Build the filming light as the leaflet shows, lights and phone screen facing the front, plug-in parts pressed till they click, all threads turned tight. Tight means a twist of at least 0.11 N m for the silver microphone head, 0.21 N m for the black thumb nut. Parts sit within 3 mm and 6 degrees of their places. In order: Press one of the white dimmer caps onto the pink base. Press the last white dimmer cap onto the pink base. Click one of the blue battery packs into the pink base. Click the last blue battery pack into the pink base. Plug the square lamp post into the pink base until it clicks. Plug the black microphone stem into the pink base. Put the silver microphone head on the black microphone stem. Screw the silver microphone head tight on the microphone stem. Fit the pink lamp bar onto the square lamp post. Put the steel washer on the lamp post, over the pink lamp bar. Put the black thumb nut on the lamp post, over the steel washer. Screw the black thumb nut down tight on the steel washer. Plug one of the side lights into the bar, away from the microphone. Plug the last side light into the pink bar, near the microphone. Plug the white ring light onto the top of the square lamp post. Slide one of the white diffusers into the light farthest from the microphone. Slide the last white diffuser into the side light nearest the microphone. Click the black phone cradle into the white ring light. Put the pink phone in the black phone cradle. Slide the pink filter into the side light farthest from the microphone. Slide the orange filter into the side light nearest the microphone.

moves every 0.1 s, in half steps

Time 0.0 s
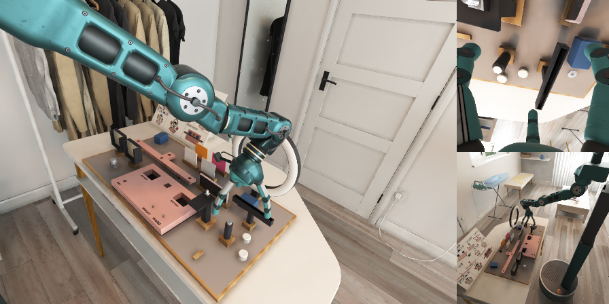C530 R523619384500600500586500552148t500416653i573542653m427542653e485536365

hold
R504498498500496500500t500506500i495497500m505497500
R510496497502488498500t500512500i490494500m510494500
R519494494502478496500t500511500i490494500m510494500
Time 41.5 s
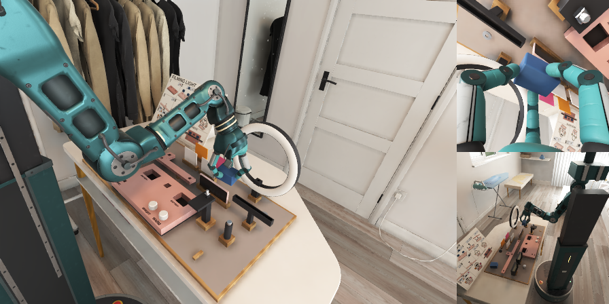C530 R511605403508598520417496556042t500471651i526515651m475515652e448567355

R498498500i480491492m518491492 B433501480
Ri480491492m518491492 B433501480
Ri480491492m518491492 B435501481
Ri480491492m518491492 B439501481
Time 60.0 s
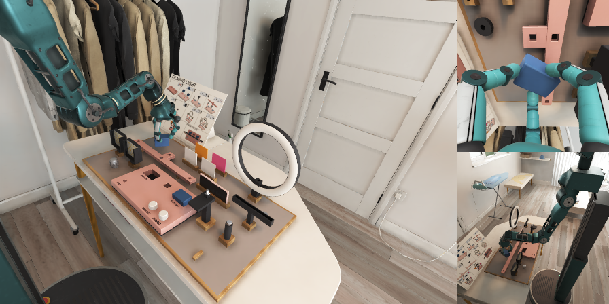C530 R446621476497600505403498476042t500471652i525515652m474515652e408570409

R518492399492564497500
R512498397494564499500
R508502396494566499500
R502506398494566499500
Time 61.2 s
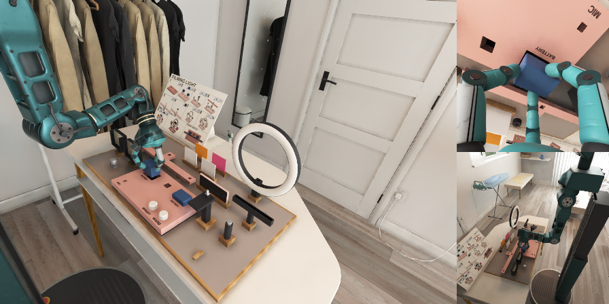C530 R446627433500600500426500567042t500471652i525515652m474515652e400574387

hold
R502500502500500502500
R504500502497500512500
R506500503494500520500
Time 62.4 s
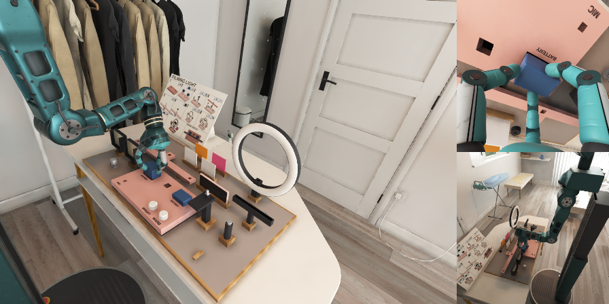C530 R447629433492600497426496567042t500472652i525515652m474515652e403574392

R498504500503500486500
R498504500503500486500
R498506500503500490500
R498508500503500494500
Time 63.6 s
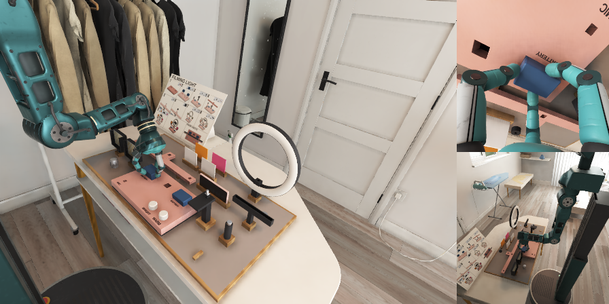C530 R446634433501600500426501567042t500471652i525515652m475515651e400574388

R500520500
R500514500
R500506502m518491492
R500500500t500511496i485491494m514493494
R500498500t500504499i495497499m505497499
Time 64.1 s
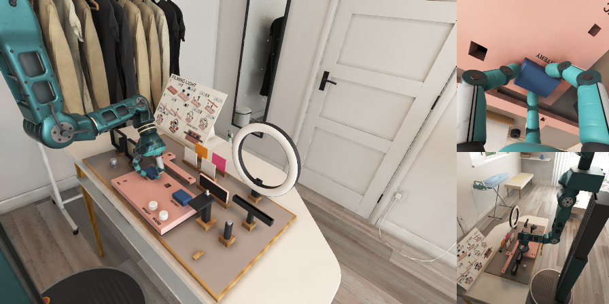C530 R446635433500600500426501567042t500471652i525515652m474515651e400574388

Rt500499500i501500500m500500501
Rt500499500m499500500
Rt500498500i501501500m499501500
Rt500498499i501501499m499501499
Rt500494500i505503500m496503500
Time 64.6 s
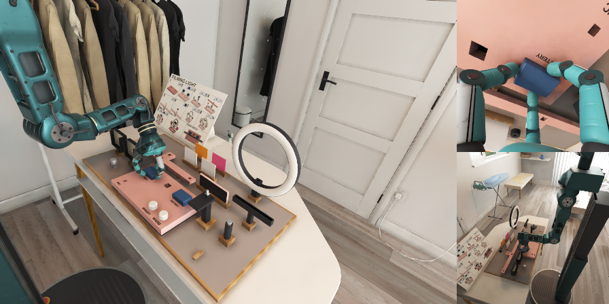C530 R446635433500600500426501567048t500468652i528516652m472516652e400574388

Ri505503500m495503500
hold
Rm499501500
Rt500499500
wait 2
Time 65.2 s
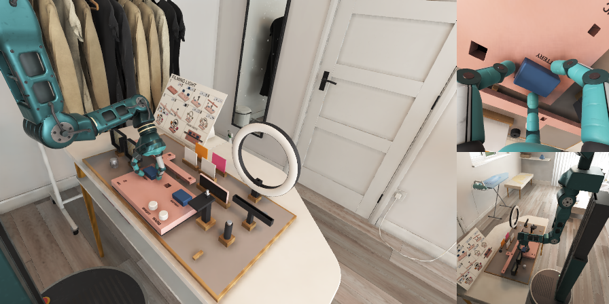C530 R446635433500600500426501567058t500463652i533519652m468519652e400574388

R500486500
R500472500t500497500i502501500m497502500
R500464496502506498500
R505462492508514499500i502501500
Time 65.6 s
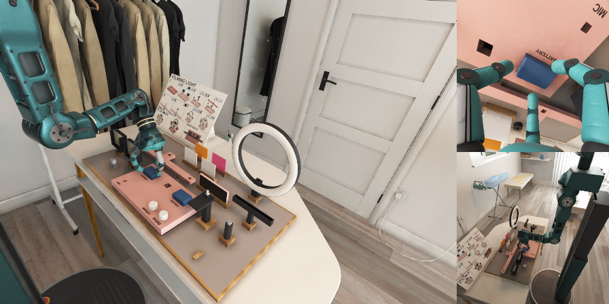C530 R446629433501600501428500569063t500460652i534520652m465520652e400574387

R512468483520532498500
R519476474529552495500
R523482470533562493500
R525486470535566493500
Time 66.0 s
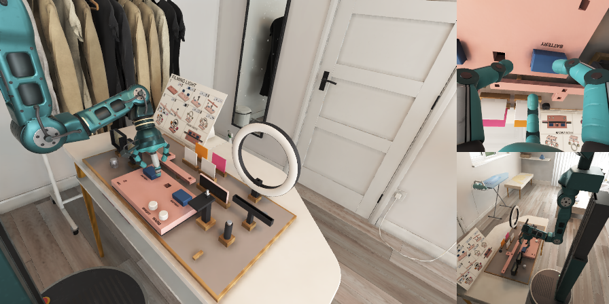C530 R451624428510597522460484590064t500460652i535520652m465520652e397574382

R525488470535568493500
R527488470533570493500
R527486470531570495500
R527484470531570495500
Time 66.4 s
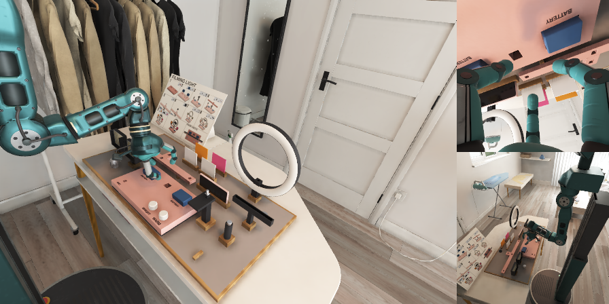C530 R457621422530589535509461592064t500460652i535520652m465520652e391574378

R529484469531570495500
R529484471531570495500
R529484471528572497500
R529484473528572499500
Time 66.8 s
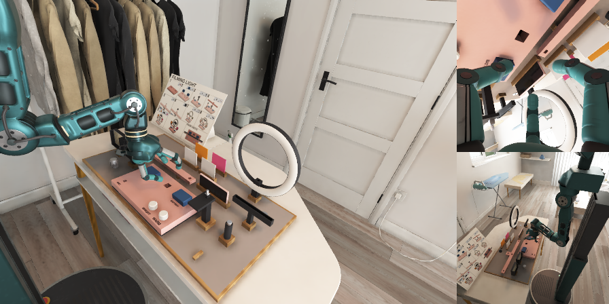C530 R464617415551580532551442564064t500460652i535520652m465520652e387573377

R529482475530572499500
R531484475528570501500
R531486473528570503500
R533484475528572503500
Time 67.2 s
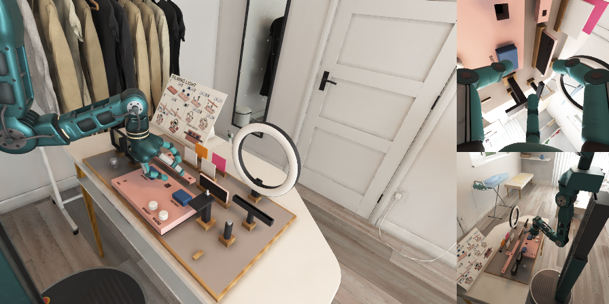C530 R471613409564575517573434515064t500460652i535520652m465520652e386573379

R533484475528572505500
R533486475528570505500
R533488473527572507500
R535486473529572509500
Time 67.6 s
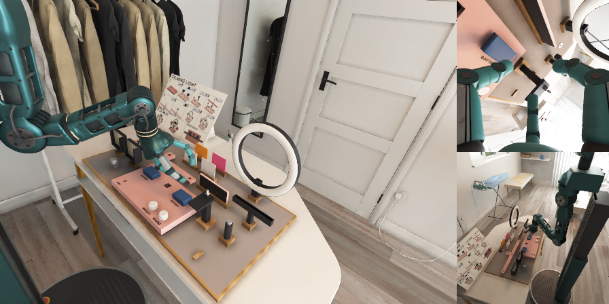C530 R478610403565576497569440461064t500460652i535520652m465520652e391574382

R533486473529572509500
R531486469527572509500
R529488469527570511500
R529488469527570511500
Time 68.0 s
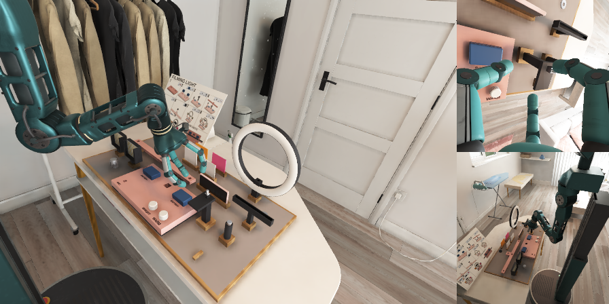C530 R485607396552583482540457419064t500460652i535520652m465520652e399574384

R527490470529570513500
R525494472529570513500
R525498472531570515500
R525500472531568515500
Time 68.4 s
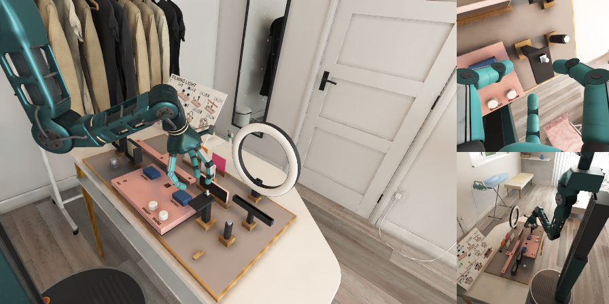C530 R490607389531593479494481402064t500460652i535520652m465520652e408574384

R525506474532568517500
R524510478532566519500
R522516478532564519500
R520518480530560519500
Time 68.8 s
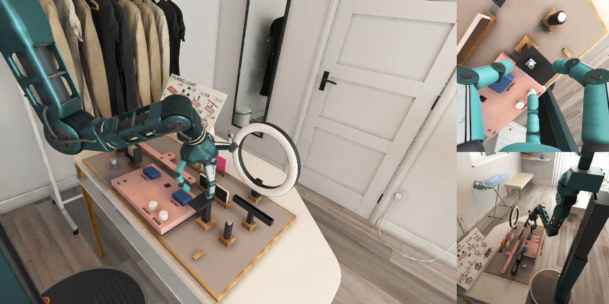C530 R495610385510599493448499415064t500460652i535520652m465520652e417572381

R515516485525546514500
R511512489515528510500
R505508494508514505500
R500502500
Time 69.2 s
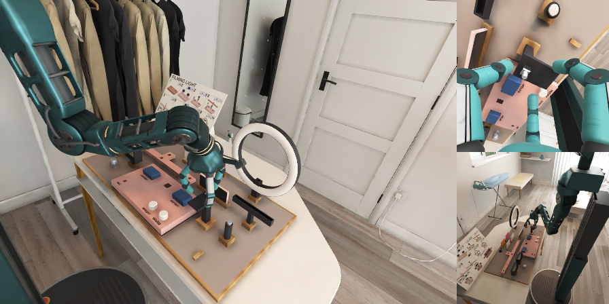C530 R497612383502600503432503426064t500460652i535520652m465520652e420571379

hold
hold
R500504500
R502510500
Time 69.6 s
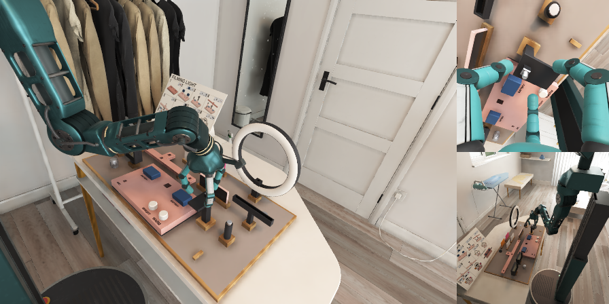C530 R497612383503600502433504426064t500460652i535520652m465520652e420571379

R502518502
R502524502t500503500i498499500m502499500
R500522502t500505500i496498500m504498500
R500516502t500505500
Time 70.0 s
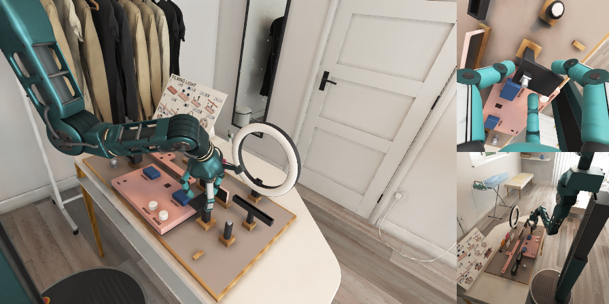C530 R497617384502600502433503426058t500464652i532519652m467519652e419571380

R500508500t500505500i496498500m503498500
Rt500505500i496498500m503498500
Rt500505500i496498500m503498500
R500500500t500505500i496498500m503498500
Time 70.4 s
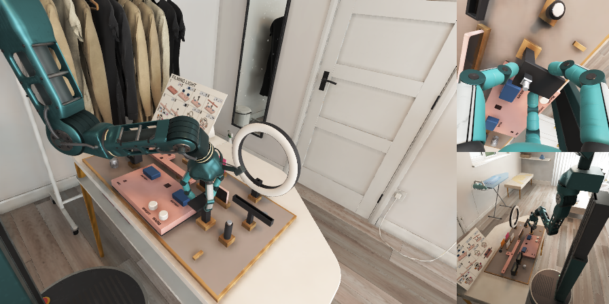C530 R497618384503600502433504426050t500469653i529517653m470517652e419571380

Rt500501500i499500500m500500501
Rt500505498i493496497m506496498
Rt500509496i487492495m513492495
Rt500512495i483490493m517490493
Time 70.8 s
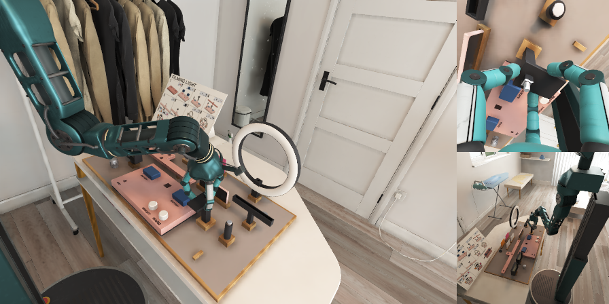C530 R497618384503600502433504426046t500471651i527516652m471517652e419571380

R500498500t500511496
R500488500i484491494
R500474500
R498458502
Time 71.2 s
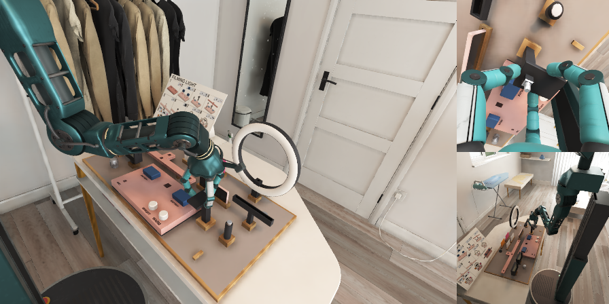C530 R497614384503600502433504426045t500472651i527516652m472516652e420571380

R493448507498500500500
R478446522498500498500
R460448538496500498500
R442454555
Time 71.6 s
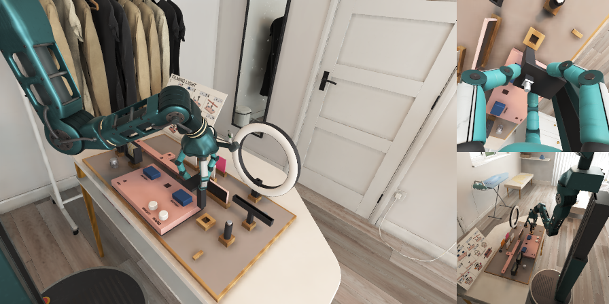C530 R491602390504600500433503426045t500472651i527516652m472516652e417572381

R433462564498500500500
R431474570
R431486570500498504500
R429504567501498506500i484492494m516492494
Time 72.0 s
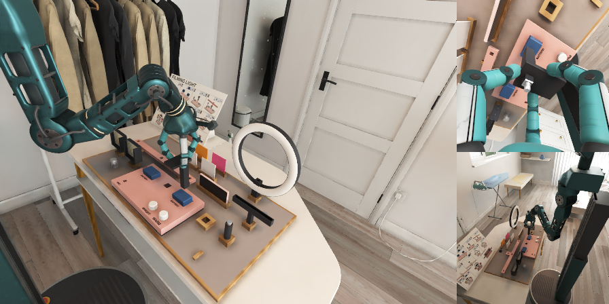C530 R475598405503600499433502426045t500472651i527516652m472516652e407574384

R431520566501500506500i484492494m516492494
R436536558i484492494m516492494
R445544547i484492494m516492494
R463538531i483492494m516492494
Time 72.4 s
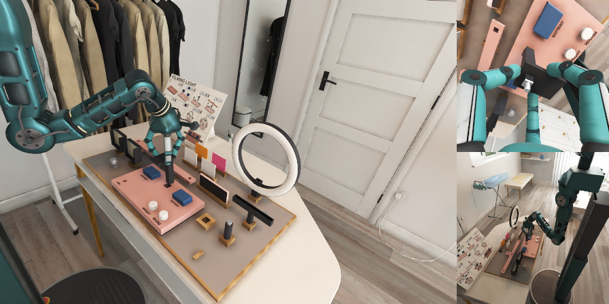C530 R462606416501600499433500426045t500472651i527516652m472516652e394574382

R478526518i483493494m516492494
R491514507t500509497i483493494m517492494
Ri483493494m517492494
Ri483493494m517492494
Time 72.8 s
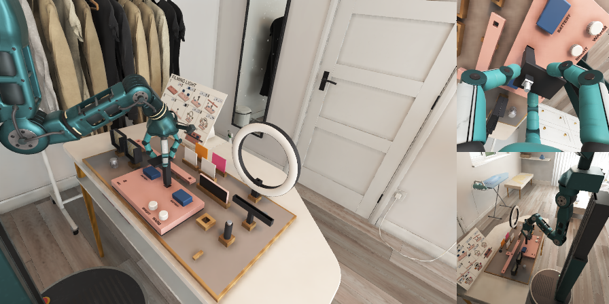C530 R460609418501600500433500426045t500472651i527516652m472516652e391574381

R500498500i483493494m516492494
Ri483493494m517492494
Ri483493494m517492494
R502500500500500502500i483493494m517492494
R504502502498502504500i483493494m517492494
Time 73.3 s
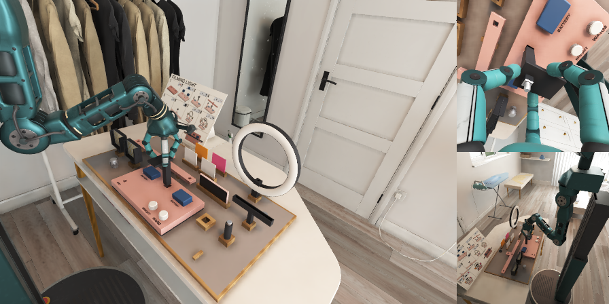C530 R461609418500600499433500426045t500472651i527516652m472516652e392574381

R504506504498502504500i483493494m517493494
R504508504498500504500i483493494m517493494
R502508500i483493494m517493494
R500508500i483493494m517493494
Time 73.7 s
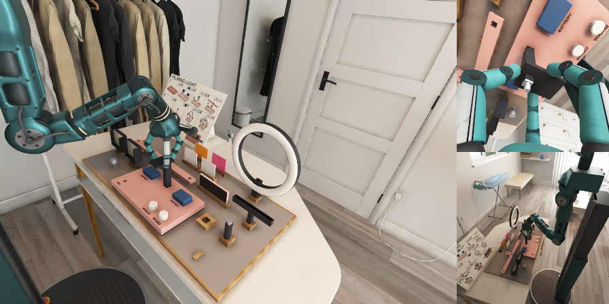C530 R461610418498600498433497426045t500472651i527516652m472516652e394574382

R498510500i483493494m517493494
R498510500i483494494m517493494
R500510500i483494494m517493494
R500510500i483494494m517493494
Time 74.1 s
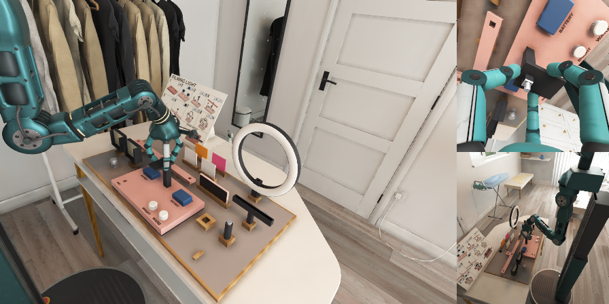C530 R461613419498600498433497426045t500472651i527516652m472516652e393574381

R500510500i483494494m517493494
R500510500i483494494m517493494
R500510500i482494494m517493494
R500508500i482494493m517493493
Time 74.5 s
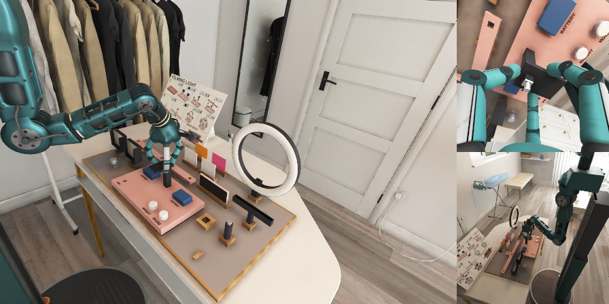C530 R461615418498600498433497426045t500472651i527516652m472516652e392574381

R500504500i482494493m517493493
Ri482494493m517493493
Ri482494493m517493494
Ri482494493m517493494
Ri482494493m517493494
R500500500t500505498i491497497m509497497
R500502500t500499500i499500500m501500500
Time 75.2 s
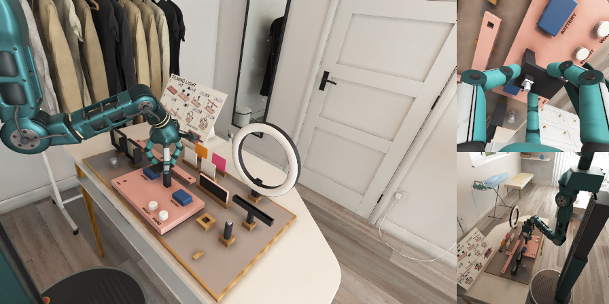C530 R461616418498600498433497426046t500471651i527516652m471517651e392574381

Ri501500500m499500500
Rt500499500i501501500m499501500
Rt500498500i501501500m499501500
Rt500497500i502501500m498501500
hold
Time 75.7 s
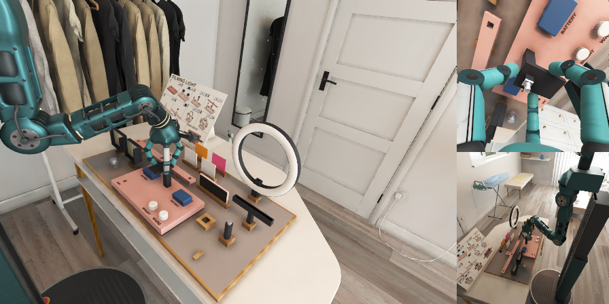C530 R461616418498600498433497426053t500468652i530517652m468518652e392574381

Rt500497500
Rt500497500
Ri501501500m501500500
Rt500498500
Rt500498500
Rt500499501
Rm500500501
hold
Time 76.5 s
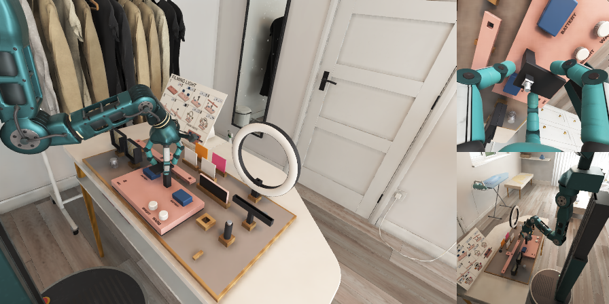C530 R461616418498600498433497426057t500463652i532518652m468518652e392574381

R500492500
R500480500
R500476500t500506500i496497500m505497500
R502484502t500511500i491495500m510494500
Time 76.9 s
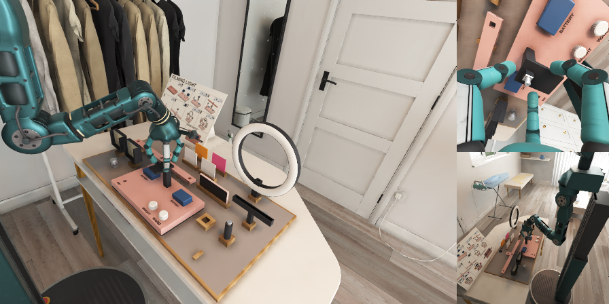C530 R461612418498600498433497426054t500465653i531518652m469518653e393574381

R504494502502500500500t500512500i490494500m511494500
R504498502502500498500t500512500i490494500m511493500
R502500502t500505500i491495500m506497499
R502502504t500505500i496498500m506497499
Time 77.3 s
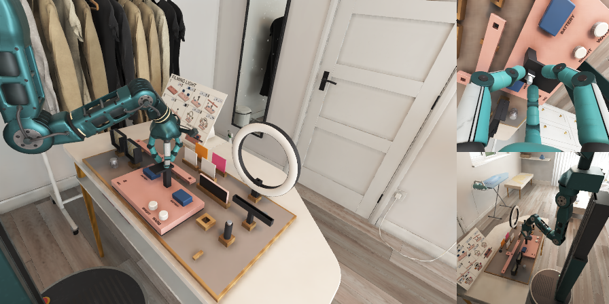C530 R462612419499600499433498426026t500479653i519511653m482511653e393574381

R502504504502500498500t500501500i498499500m501499500
R502506502t500505498i496498498m506497498
R500512500t500502500i498499500m501499500
R500516500t500504499i496498498m504498498
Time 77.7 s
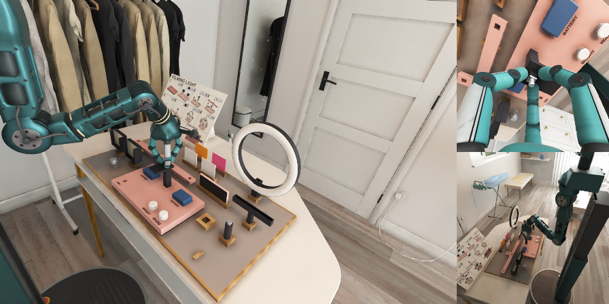C530 R462613420500600500433500426017t500483652i515509652m486508652e392574381

R500518500t500507497i491495496m509495496
R500526500t500511495i486492493m514492493
R500526500t500509496i489494495m511493495
R500520500t500503499i496498499m504498499
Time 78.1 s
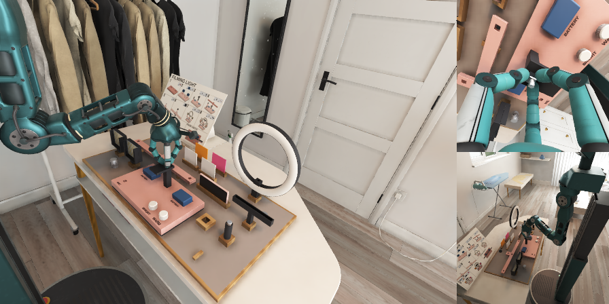C530 R462614420501600501433501426011t500485651i512507649m489507649e392574381

R500512500t500497501i503502502m497502502
R502500500t500495501i506503503m494503503
R502494500i507504503m493504503
Rt500496501i506504503m493504503
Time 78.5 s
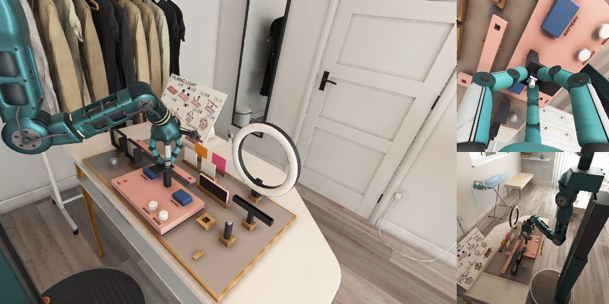C530 R462613420500600500433500426020t500481652i515509651m485509652e393574381

Rt500499501
Rm498501501
hold
R500494500
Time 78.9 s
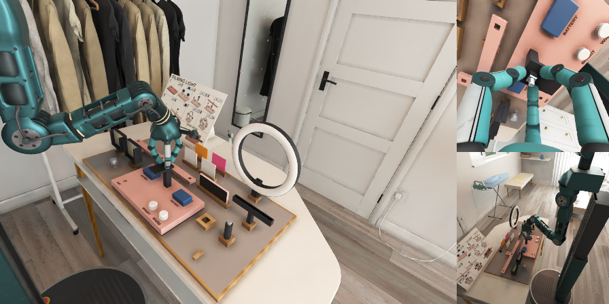C530 R462613420500600500433500426025t500480653i518510653m482511653e393574381

R500482500m501500500
R502468500t500495500i504502500m496502500
R500460500
R505458494500502500500
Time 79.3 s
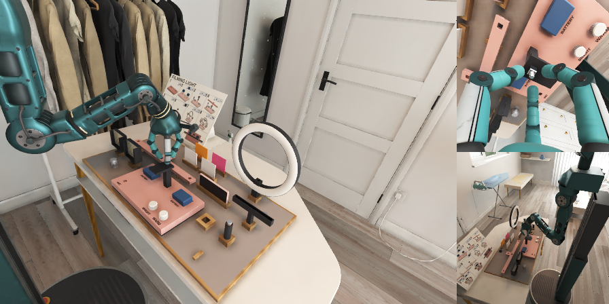C530 R462607420500600500433500426032t500476653i521512653m479512653e394574382

R513460487500506500500
R533470471498512500500
R557486451498520500500
R570504439498524502500
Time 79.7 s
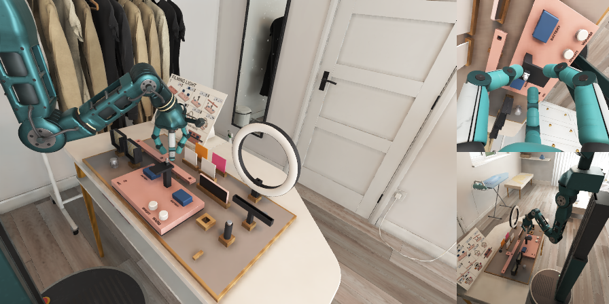C530 R469601413500600500426500433034t500475653i522513653m478513653e401574384

R577516431498522500500
R579524429498522500500
R579530431498520500500
R579532431498520498500
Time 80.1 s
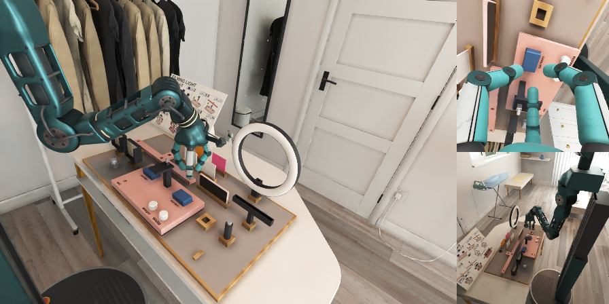C530 R486605398499600499416498446035t500475653i522513653m478513653e412573384

R577534431498520498500
R575536431498520498500
R575538431496520498500
R573538435498518498500
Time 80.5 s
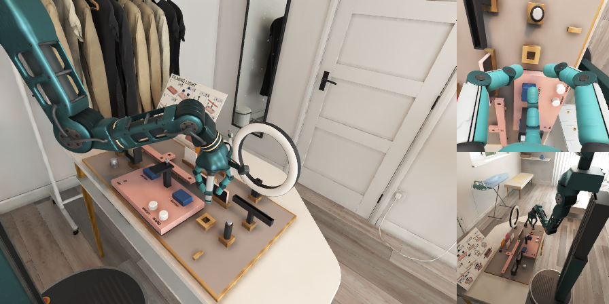C530 R503613383499600498408498460035t500475653i522513653m478513653e424570381

R568540438500516496500
R553536449500514496500
R535526467502508498500
R520514484502504498500
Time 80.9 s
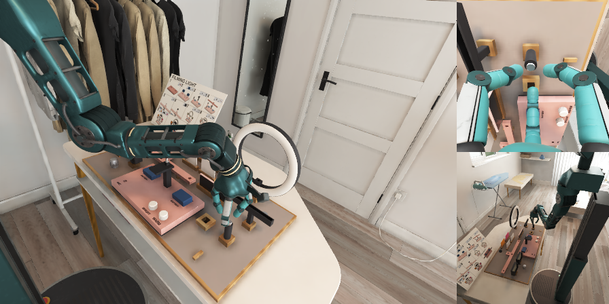C530 R515621372499600500405499469035t500475653i522513653m478513653e433566377

R507506495
hold
hold
hold
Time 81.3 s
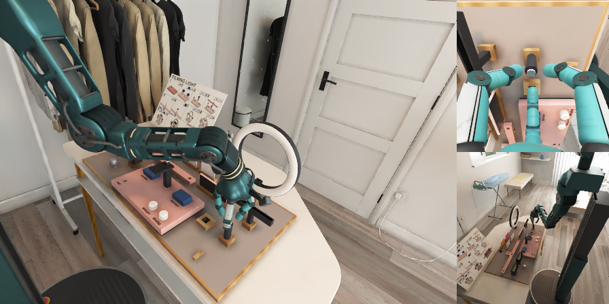C530 R516621371500600500405500470035t500475653i522513653m478513653e434566377

R502508502
R502516502
R502526502498500498500
R500534502t500504499i496498499m503498499
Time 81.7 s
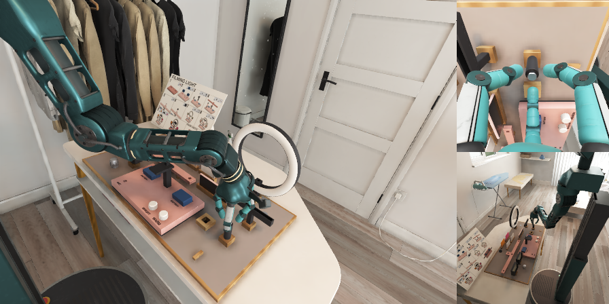C530 R516625371500600499405500470035t500475653i522513653m478513653e434566377

R500532502t500506499i494497499m505497499
R500522502t500506500m505497500
R500512500t500504500i496497500m504498500
Rt500504500i496498500m504498500
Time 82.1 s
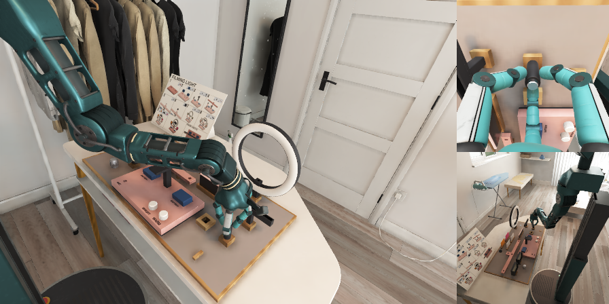C530 R516630371501600499405500470022t500481652i517510652m483510653e434566377

Rt500505500i496498500m505497500
Rt500499500i499500500m502499500
Rt500508496i489494494m511494494
Rt500517490i479488486m521488486
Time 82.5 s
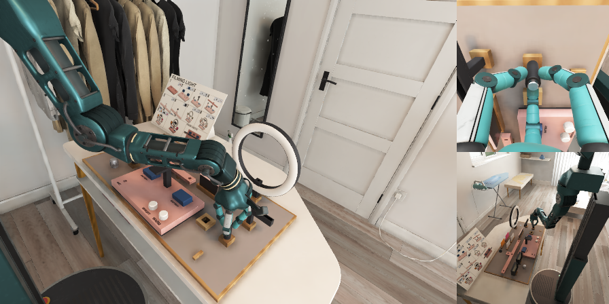C530 R516630371501600499405500470018t500483652i515509652m485509653e434566377

Rt500523486i472484479m528484479
Rt500522487i473484480m527485480
Rt500521488i473484481m526485481
hold
R500496500
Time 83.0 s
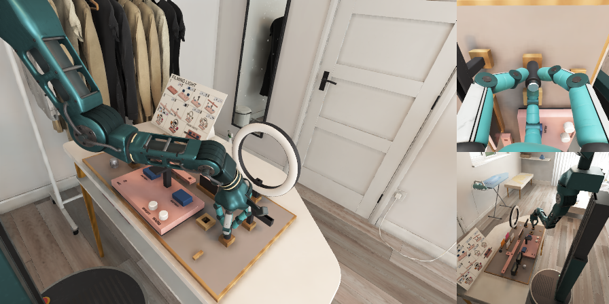C530 R516630371501600499405500470016t500484651i514508651m486508651e434566377

R500486500
R500474502
R497462506500498500500
R494456516500494502500
